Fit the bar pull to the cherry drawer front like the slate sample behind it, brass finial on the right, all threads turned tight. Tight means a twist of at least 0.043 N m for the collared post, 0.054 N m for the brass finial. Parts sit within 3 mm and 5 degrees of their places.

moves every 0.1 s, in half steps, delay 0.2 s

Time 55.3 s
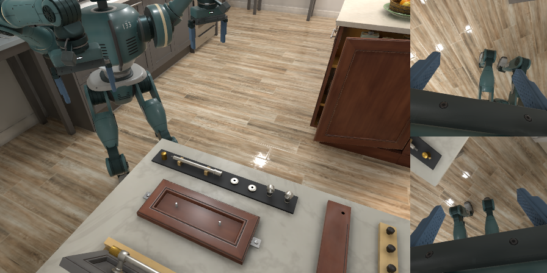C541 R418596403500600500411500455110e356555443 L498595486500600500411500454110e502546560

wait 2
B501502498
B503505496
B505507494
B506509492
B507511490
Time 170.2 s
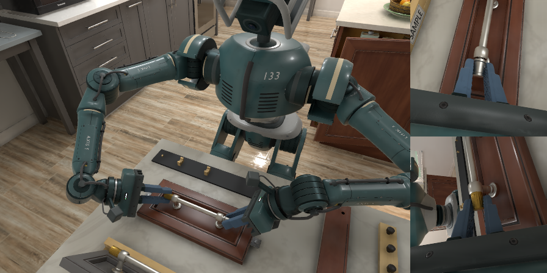C541 R471646356590538522476584451016e422595415 L507646338427567513543530585017e621614339

hold
R502502498459500521510 L502502500541500479510
R502504498418500542500 L504502501584500458509
R497502496395500554500 L501498506607500448500
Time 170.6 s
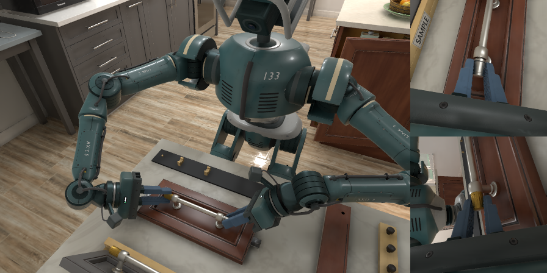C541 R472646356591536523478586454017e424598413 L507646338426566510542535584017e623615341

R495502495391500555500e456440613 L501496508611500447500
R495502493390500555500 L501494508610500445500
R497500494393500554483 L503494506607500448483e398522487
R499496496421500539500 L501496504577502461500
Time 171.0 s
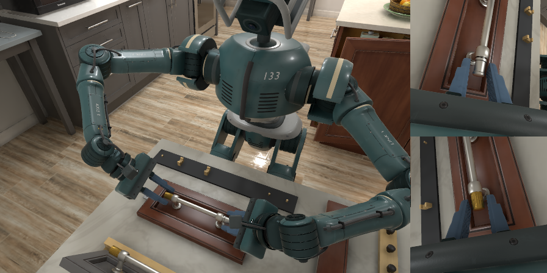C541 R471646356573568488458530415026e414585432 L507646338449566555541462583026e606616334

R504494497457500519500 L502498500541500479500
R502500500515500491500 L502500500485500509500
R502502502565500467500 L500504498435500533500
R505502503595500452500 L499504496405500548500e592466505
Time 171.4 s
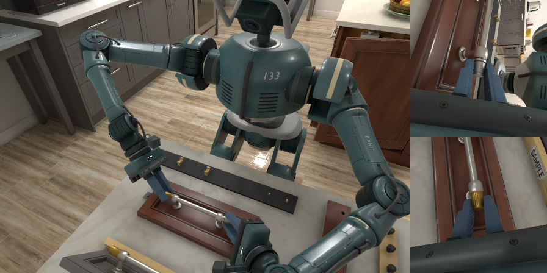C541 R471646355553567448458468415016e411580446 L508645339465537586524415547017e590620333

R507498505607502446500 L499504494393502554500
R509496505610502443500 L501504492390502555500
R507496503610502443500 L501504492390502555500
R506494501590500455500 L499500494412502545500
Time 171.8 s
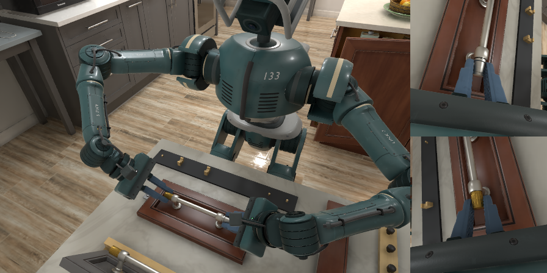C541 R471646356576564495460542419016e414585431 L507646338445569547543475587017e607615334

R504496499556500472510 L500498498446502527510
R504500499500502500500 L502502498500502500509
R504504497440502530500e467444556 L502504502560502470500e450512478
R497504496401502551500 L501500506599500451500
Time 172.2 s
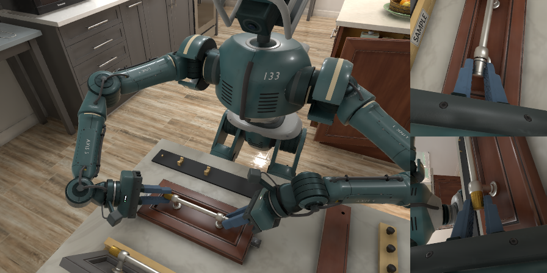C541 R472646357590536524478586454021e423597413 L507646338426567510542534584022e622615340

R493504495390500555500 L502496510610500445500
R493502493390500557500 L503494508610500445500
R495500493390500557483 L503494506610502445483
R501496494412500543500 L503496504588500457500e416522494
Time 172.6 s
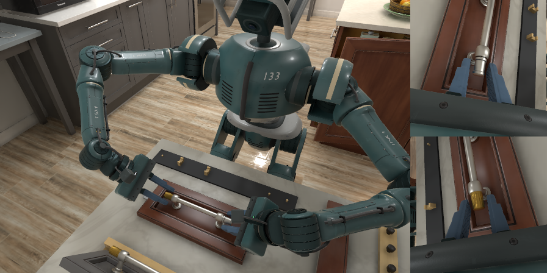C541 R471647356571568485457525413026e415585430 L507646338450565558541458581026e608618335

R504494497443498526500 L500498502556500472500
R502498500496500501500 L500500500502500498500
R502502502553500475500 L500504500447500525500
R505502503588500455500 L500504498412498543500e585470502
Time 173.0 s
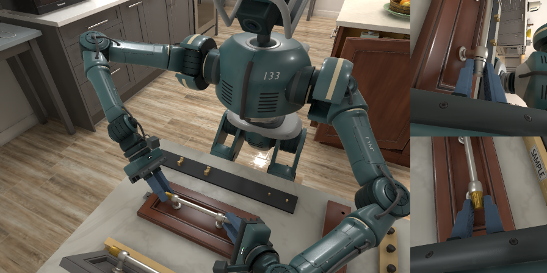C541 R471646355553566447458467415017e411580446 L508645339465537586524414546017e591622333

R509498505605500446500 L501506494397502552500
R509496505609502445500 L501506492391504555500
R509496503610502445500 L501504492390502555500
R506494501599502449500 L499500494403502549500e589492534
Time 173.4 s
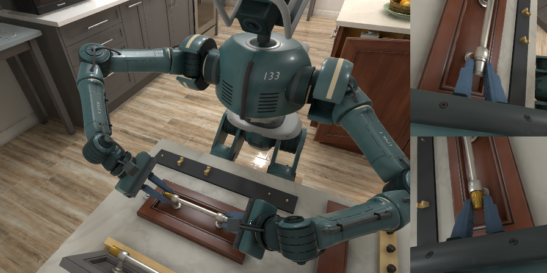C541 R471646356575566491459535416017e414585433 L507646338447568551542469585017e605618334

R504496499567500464500 L499498496435502533500
R504498499518500489510 L500500498484502511510
R502502498457502521500 L502504500545502478509
R501504496412502545500e455426585 L503502504590502455500
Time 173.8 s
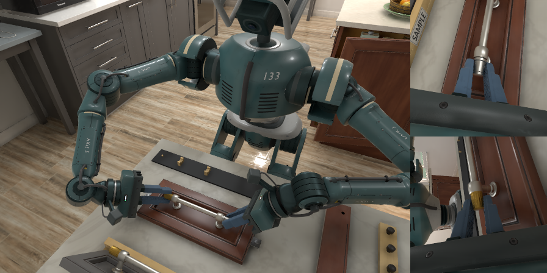C541 R471646357590537523477585453017e423597414 L507646338427567510542533585016e622616340

R495502495391500555500 L502496510609500445500
R495502495390500557500 L502494510610500445500
R495502493388500557500 L503494506612500445500e396520483
R499496494403500549482 L503494504596500454483
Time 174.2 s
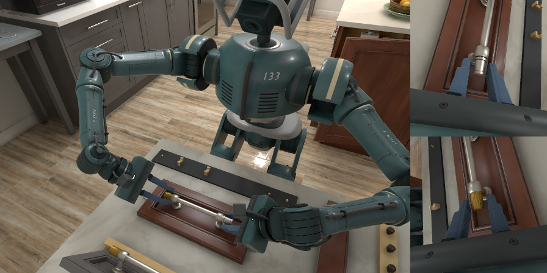C541 R471647356573567489458532415027e416586428 L507646338449567554542464584025e609617335

R502494498434500531500 L502498502565500467500
R504496497481500509500 L500502502519500491500
R500502500537500482500 L500502500463500518500
R502502502579500461500 L500504498421500539500e577470501
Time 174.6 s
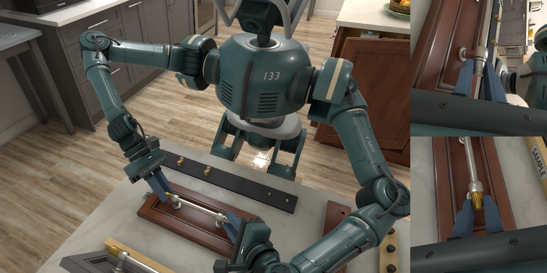C541 R471646355553567448458467415016e411580446 L508645339465537586524415546017e591622333

R505502505601500447500 L499506496399500549500
R507500505608502443500 L501506494391502555500
R507496505610502443500 L500504490388502557500
R506492501605502446500 L499502492391502553500e595490535
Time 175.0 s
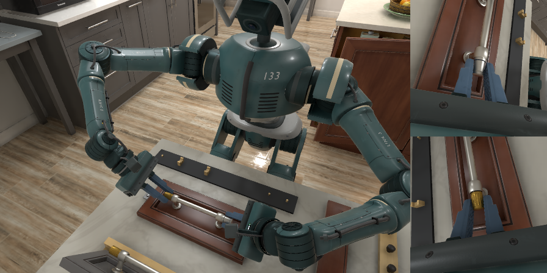C541 R471647356573567488458529414017e413584435 L507646339449566556541461583017e603618334

R504494501578500459500 L499496494418502542500e570488529
R504496499545500476500 L500492500454502526500
R504498499519502491500 L500494500480502512500
R502498500508502497500
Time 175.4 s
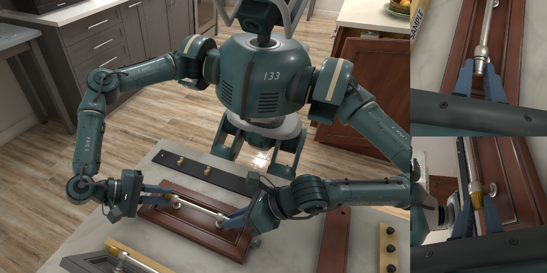C541 R471646357590537523477585452016e423596414 L507646337427567512543532585017e621616340

hold
L500498502
R502500500500500500518 L500498502498500502517
hold
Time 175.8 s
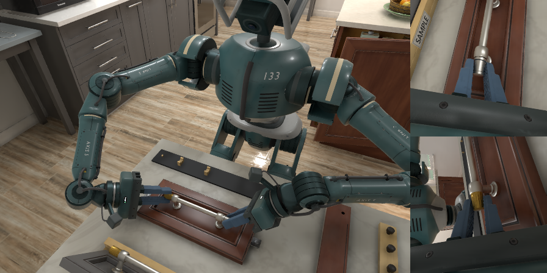C541 R472646357591534524479588457016e424598413 L507646337425566509542537583016e623615341

R502500500
hold
R498498500 L502500500
R489494498 L508494499
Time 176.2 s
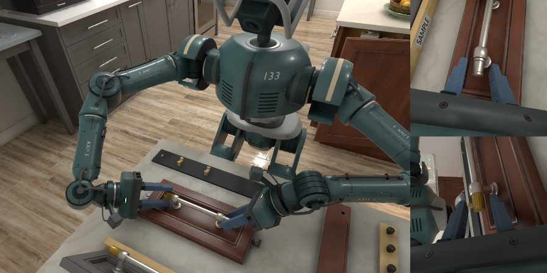C541 R472645356591534524479588457034e424598413 L507645338425565508542538583033e623615341

R479486495 L514484498
R467474495492500503500 L523470494502500498500
R457464499481500509500 L535458492506500497500
R451452510459500521500 L546450484513500492500
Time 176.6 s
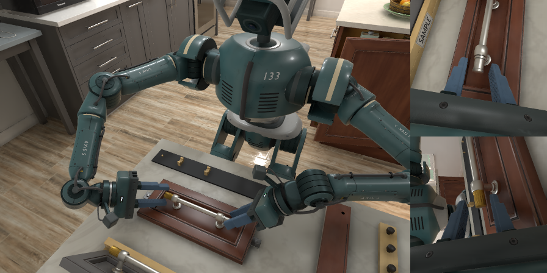C541 R469644356591534524478587457034e424598413 L509643337425565508542538583033e625615341

R453446520442500530500 L549448478520500488500
R461450523444500528500 L541456481523502490500
R472464517457500521500e477456567 L530468487517502493500
R485482507478500512500 L515484491509500494500
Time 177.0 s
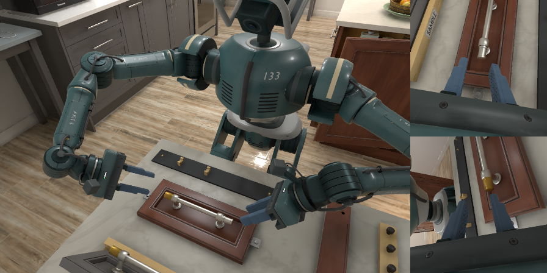C541 R459633358584554509466565432034e418587424 L518633334429569515544526586033e629610343

hold
R500500500
R500500500500498500500
L500500500
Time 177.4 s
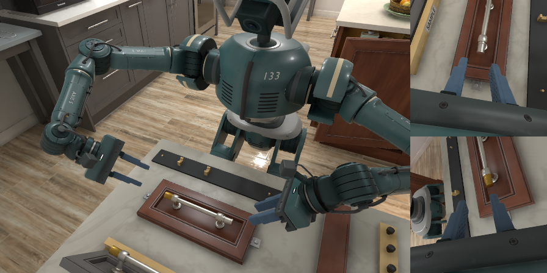C541 R456630360580561501462551423034e415581433 L521630332431570520545519587033e630608343

R500500500500500500500
hold
hold
hold
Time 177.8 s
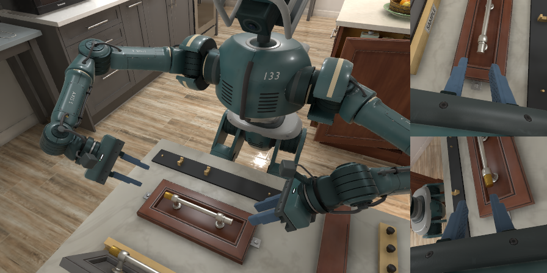C541 R456630360580561501462551423034e415581433 L521630332431570520545519587033e630608343

hold
hold
hold
hold
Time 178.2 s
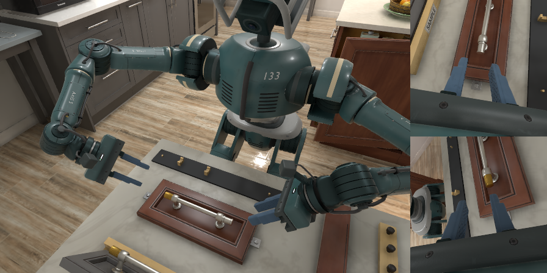C541 R456630360580561501462551423034e415581433 L521630332431570520545519587033e630608343

hold
hold
hold
hold
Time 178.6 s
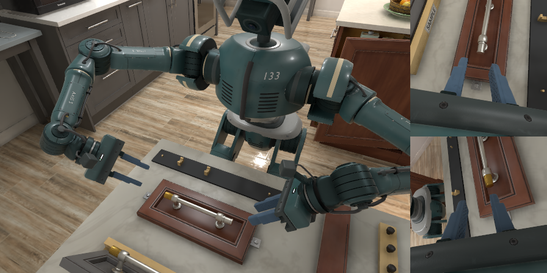C541 R456630360580561501462551423034e415581433 L521630332431570520545519587033e630608343

done
